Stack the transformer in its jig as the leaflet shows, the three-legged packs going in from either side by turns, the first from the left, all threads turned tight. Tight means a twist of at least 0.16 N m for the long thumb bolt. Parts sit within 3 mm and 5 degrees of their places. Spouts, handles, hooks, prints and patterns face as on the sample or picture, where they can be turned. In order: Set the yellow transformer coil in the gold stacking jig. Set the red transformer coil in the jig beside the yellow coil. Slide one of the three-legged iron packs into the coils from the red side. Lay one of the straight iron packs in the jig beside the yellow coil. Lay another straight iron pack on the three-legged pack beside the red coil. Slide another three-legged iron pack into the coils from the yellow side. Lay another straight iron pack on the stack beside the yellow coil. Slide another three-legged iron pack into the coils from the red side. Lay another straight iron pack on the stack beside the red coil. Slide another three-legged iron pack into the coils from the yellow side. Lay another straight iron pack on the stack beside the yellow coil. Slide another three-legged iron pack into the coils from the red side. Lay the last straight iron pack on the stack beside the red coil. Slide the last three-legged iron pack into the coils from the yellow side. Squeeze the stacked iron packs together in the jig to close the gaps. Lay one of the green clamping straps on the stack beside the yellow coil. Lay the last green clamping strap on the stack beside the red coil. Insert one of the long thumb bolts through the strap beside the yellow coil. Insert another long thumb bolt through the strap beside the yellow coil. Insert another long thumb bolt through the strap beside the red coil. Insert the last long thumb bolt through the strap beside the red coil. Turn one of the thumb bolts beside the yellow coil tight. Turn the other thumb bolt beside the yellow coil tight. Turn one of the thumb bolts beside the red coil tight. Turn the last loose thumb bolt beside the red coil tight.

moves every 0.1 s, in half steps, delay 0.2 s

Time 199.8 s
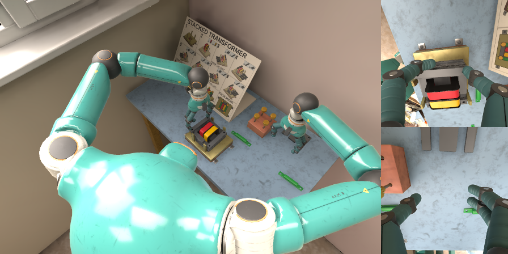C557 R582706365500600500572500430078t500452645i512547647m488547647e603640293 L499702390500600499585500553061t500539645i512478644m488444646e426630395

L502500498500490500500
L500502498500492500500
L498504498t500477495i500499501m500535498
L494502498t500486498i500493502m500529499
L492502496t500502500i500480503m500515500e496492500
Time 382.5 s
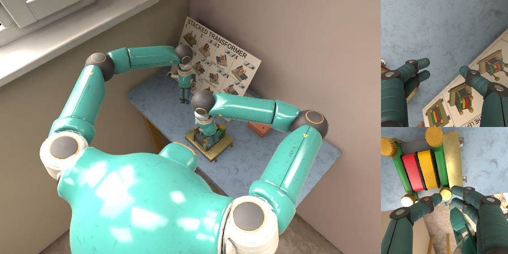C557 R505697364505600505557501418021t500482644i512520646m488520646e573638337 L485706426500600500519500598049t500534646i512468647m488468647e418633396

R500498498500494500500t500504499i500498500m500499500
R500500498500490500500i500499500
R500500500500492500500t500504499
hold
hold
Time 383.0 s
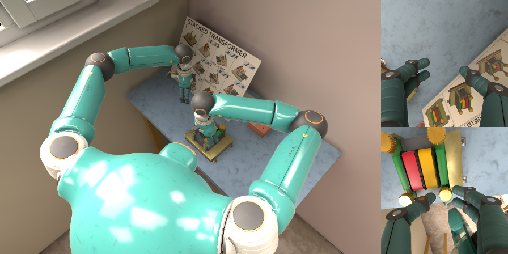C557 R505698364505600505561501421026t500478646i512520647m488520647e573639337 L485706426500600500519500598049t500534646i512468647m488468647e418633396

hold
R502482500
R502464500500496500500t500499500i500502500m500502500
R502466502500484500500
R504480504500472500500
R508490506498456500500t500499500
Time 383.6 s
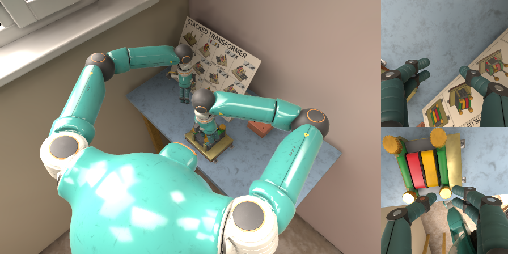C557 R505693364505600505562501422025t500478646i512521647m488520647e573636337 L485706426500600500519500598049t500534646i512468647m488468647e418633396

R512496509498444502500
R513498511498436502500
R513500511498432502500
R513498511500430502500
R512498509500432500500
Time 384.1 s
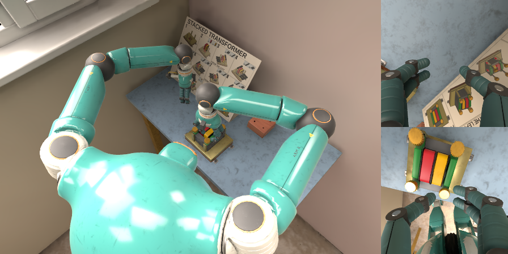C557 R508690367502600505592500462029t500477646i512522647m488522647e576634334 L485706426500600500519500598049t500534646i512468647m488468647e418633396

R510500509500440500500
R510500509498450500500
R510500507498452500500e506492496
R510498507500446500500
R510498509500438500500
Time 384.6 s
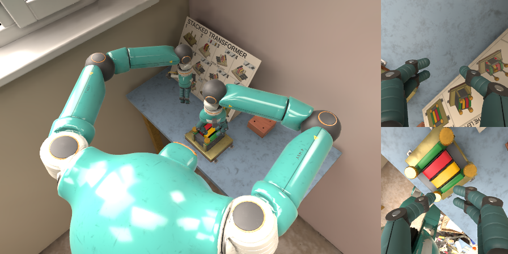C557 R511690369499600504599500517029t500477646i512522647m488522647e578633333 L485706426500600500519500598049t500534646i512468647m488468647e418633396

R511500511500432500500
R513500511498430500500
R513500511498430500500
R513500511500430500500
R513500511500430500500
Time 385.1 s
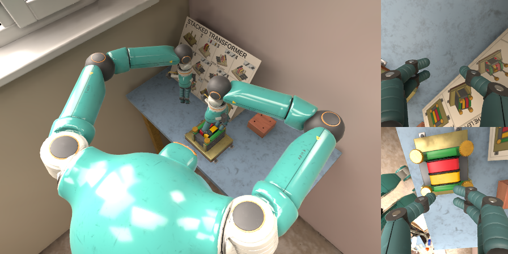C557 R514690371498600501571501570029t500477646i512522647m488522647e579633332 L485706426500600500519500598049t500534646i512468647m488468647e418633396

R512500509500436498500
R510500509500444498500
R508500506500450500500
R508500506500452500500
R510502509500446500500
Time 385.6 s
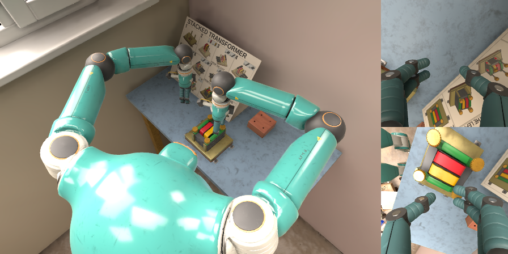C557 R517690374498600500520500598029t500477646i512522647m488522647e580633332 L485706426500600500519500598049t500534646i512468647m488468647e418633396

R511502511500436498500
R511504511502430498500
R511506511502432500500
R510506509500444500500
R508504506500458500500
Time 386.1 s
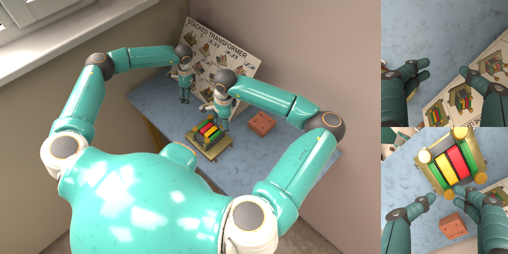C557 R520690376500600500463500593029t500477646i512522647m488522647e580634331 L485706426500600500519500598049t500534646i512468647m488468647e418633396

R504502502500476500500
R502502500
hold
hold
R502510502501494510500t500501500m500499500
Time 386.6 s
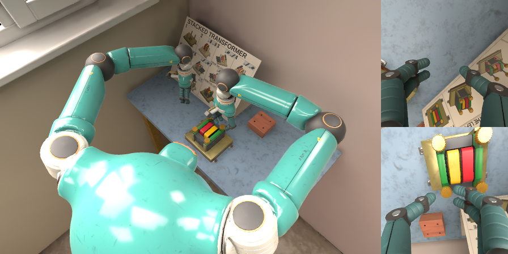C557 R521691377500600499440500580029t500477646i512522647m488522647e580634331 L485706426500600500519500598049t500534646i512468647m488468647e418633396

R506522502503490520500t500504499i500497499m500497499
R506526500503492516500t500502500i500498500m500498500
R504522500502496508500t500504499i500497499m500497499
R500512502500500502500t500502500i500498500m500498500
R498506502500504500500t500504500i500496500m500496500
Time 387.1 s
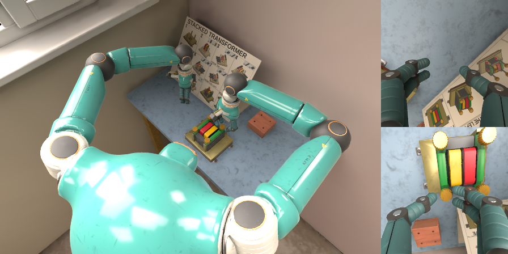C557 R522696378489599501436493577024t500479645i512520646m488520646e584638327 L485706426500600500519500598049t500534646i512468647m488468647e418633396

R498502500500506500500t500504501
R500500498498506500500t500504500i500496500m500496500
Rt500499500i500496500m500501500
Ri500496501
Ri500496500
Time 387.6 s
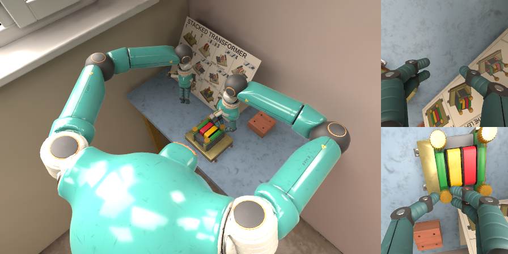C557 R522696378489599500439493579017t500483646i512516646m488518647e583639327 L485706426500600500519500598049t500534646i512468647m488468647e418633396

Rt500506499i500498499m500496499
Rt500512496i500494497m500491497
Rt500515494i500491495m500488496
R500500500500514500500t500510496i500493497m500491497
R500500500494558500500m500491497
R500498500490600499500m500490497e500494498
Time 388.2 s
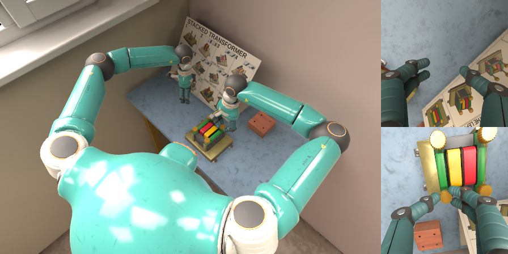C557 R522697378489599500440493580014t500485645i512514646m488518646e584639327 L485706426500600500519500598049t500534646i512468647m488468647e418633396

R500500500488616499500t500510496i500493498
R500500500486616499500t500512495i500492497m500489496
R500500498486618501500t500514494i500491496m500488496
R500500498486618501500
R500500498486618499500i500491497
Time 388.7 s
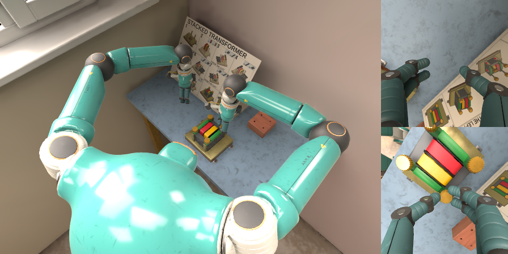C557 R521697378490599501519501598014t500485645i512514646m488517646e583638327 L485706426500600500519500598049t500534646i512468647m488468647e418633396

R500500498486618499500
R502500498486618499500
R502500498486618501500
R500500498486618501500e502496500
R500500496486618501500
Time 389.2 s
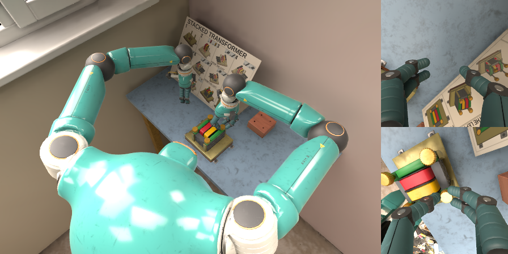C557 R521696379490599501598510515013t500485645i512513645m488517646e583639328 L485706426500600500519500598049t500534646i512468647m488468647e418633396

R500500496486618501500
R500500496486616501500
R498500496486618501500
R498500496486618501500
R498500496486616501500
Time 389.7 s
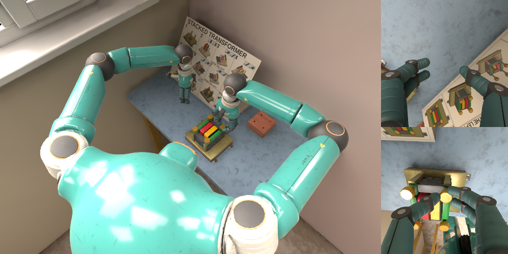C557 R522697379490599501557507418013t500485645i512512645m488517646e583639328 L485706426500600500519500598049t500534646i512468647m488468647e418633396

R498498498486616501500i500493498m500488496
R498498498486618501500
R498500498488618501500
R498500498488618501500e504496496
R498498498488618501500
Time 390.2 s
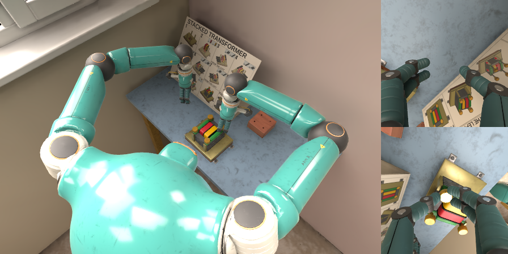C557 R523697379490600501452496412013t500485645i512513646m488517647e583640328 L485706426500600500519500598049t500534646i512468647m488468647e418633396

R498498498488618501500
R498500498488618501500
R498498498488618501500
R498498500488602501500m500486494
R498500500492558502500
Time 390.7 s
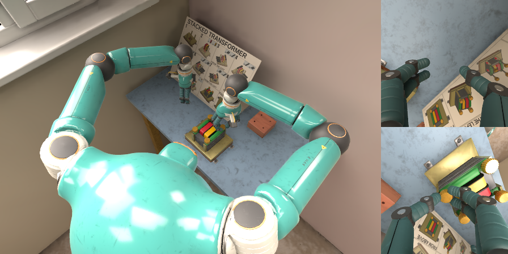C557 R523697378490599501401490504013t500486645i512513646m488517647e584640327 L485706426500600500519500598049t500534646i512468647m488468647e418633396

R500500502498520500500
hold
hold
R500500502500496500500t500509497i500495499m500491497
R500500502502492500500t500502499i500499499m500498499
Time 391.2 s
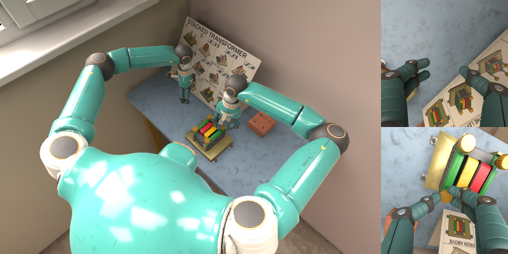C557 R522697378490599501409490541013t500486645i512513646m488517647e583640327 L485706426500600500519500598049t500534646i512468647m488468647e418633396

R502498502502492500500t500499500i500501500m500501500
R502496502502484500500t500498500i500502500m500502500
R500496502506446500500t500497500i500503500m500503500
R500498502510404501500t500496500i500504500m500504500
R500500502512386501500m500502500
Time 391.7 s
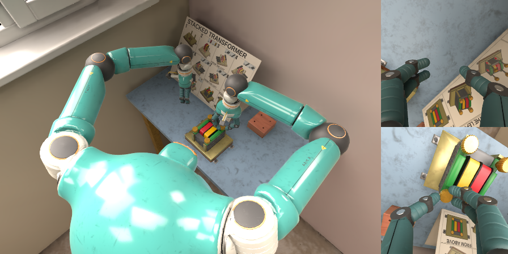C557 R522696378490599501405490529017t500483645i512516646m488519647e583640327 L485706426500600500519500598049t500534646i512468647m488468647e418633396

R500502502512382501500i500504500
R498500502514382501500t500498500
R498500502514382499500t500498500
R498500502514382499500
R498500502512382501500i500501500
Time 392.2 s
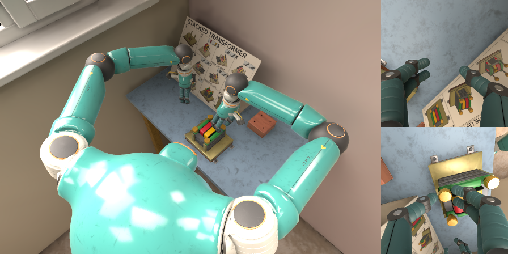C557 R522696379489599501422492438024t500480645i512520646m488522647e583640327 L485706426500600500519500598049t500534646i512468647m488468647e418633396

R498500500512382501500t500499500
R498500500514382501500
R498500500514382501500e500492500
R498500498514382499500
R498498498514382499500
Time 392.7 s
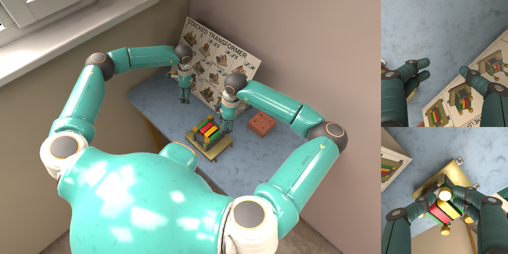C557 R521696379489599501532504405027t500478645i512521646m488522647e583639328 L485706426500600500519500598049t500534646i512468647m488468647e418633396

R498500498512382501500
R498500498512382501500
R498500498514382501500
R500500496514382501500
R502500496514382501500
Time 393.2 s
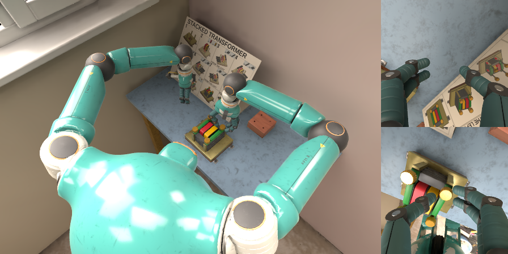C557 R521696379490599500597510476027t500477645i512521646m488522647e583639328 L485706426500600500519500598049t500534646i512468647m488468647e418633396

R502500498512382501500
R502500498512382499500
R502500500514384501500
R502500500514384501500
R502500498514382501500
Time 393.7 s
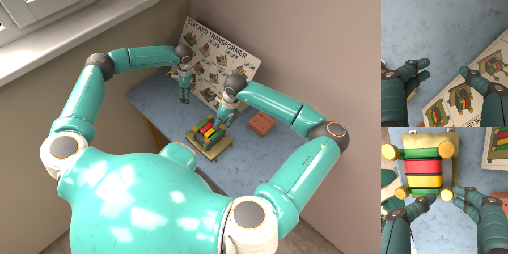C557 R521696378490599500563506577027t500477645i512521646m488522647e583639327 L485706426500600500519500598049t500534646i512468647m488468647e418633396

R502500500512382499500m500499500
R502500500512382499500t500503499i500497499m500496499
R502500502512390501500t500502500i500497500m500496500
R502502502508432500500t500504501i500496501m500495500
R500504500502480500500t500503501i500496501m500495500
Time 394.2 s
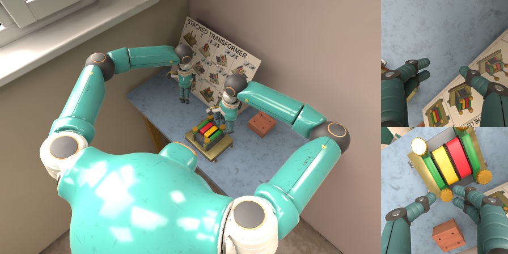C557 R522696378490599501460495591026t500478645i512521646m488521647e583639327 L485706426500600500519500598049t500534646i512468647m488468647e418633396

R500502498500502500500t500504500i500495500m500499500
R500502498498514500500t500505500i500494500
R500502498494552500500t500505500i500499500m500501500e500494502
R498502498490594499500t500505500
R498500498488614499500t500503498i500496498m500495498
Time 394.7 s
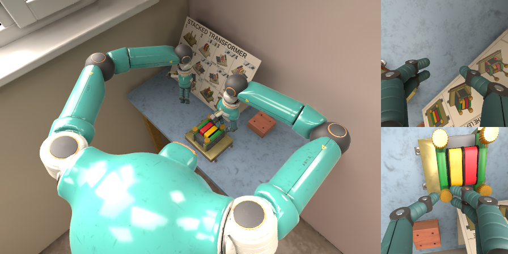C557 R522696378489599501442493581016t500484646i512516647m488518647e584638327 L485706426500600500519500598049t500534646i512468647m488468647e418633396

R498500500486618501500t500507496i500491496m500490496
R498502502486618501500t500512494i500486495m500485495
R500500500486618499500t500513494
R500500498486620499500
R500500498486620499500i500489496m500489496
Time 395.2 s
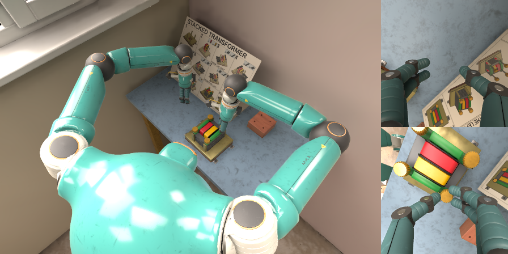C557 R521696378489599501543504590013t500485645i512514646m488517646e583639328 L485706426500600500519500598049t500534646i512468647m488468647e418633396

R500500498486618501500
R500500498486618501500
R500500498486618499500
R500500498486618499500e498494502
R500500498486618501500
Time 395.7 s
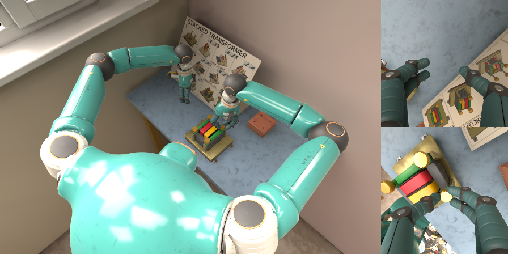C557 R521696379489599501599511511013t500485645i512513646m488516646e583639328 L485706426500600500519500598049t500534646i512468647m488468647e418633396

R500500498486618501500
R500500498486620501500
R500500498486618501500
R500500498486618501500
R500500498486618499500
